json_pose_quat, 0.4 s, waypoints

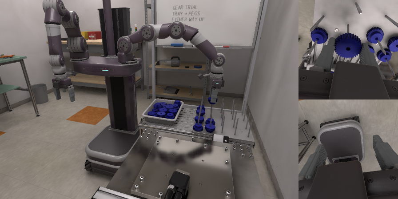R 333 -106 131, 0 0 -100, 0 -100 0, 94. L 63 716 120, 2 -3 -100, 99 16 1, 50. Base. Camera 1087 691 524, -87 -31 -39, -33 94 -2
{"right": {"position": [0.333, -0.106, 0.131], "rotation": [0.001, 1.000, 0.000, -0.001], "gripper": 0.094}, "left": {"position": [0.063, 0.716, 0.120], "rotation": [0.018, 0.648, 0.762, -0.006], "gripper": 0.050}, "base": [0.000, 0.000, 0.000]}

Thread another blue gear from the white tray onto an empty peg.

{"right": {"position": [0.332, -0.106, 0.131], "rotation": [0.000, 1.000, 0.000, -0.001]}, "left": {"position": [0.063, 0.717, 0.051], "rotation": [0.017, 0.648, 0.762, -0.005], "gripper": 0.042}}
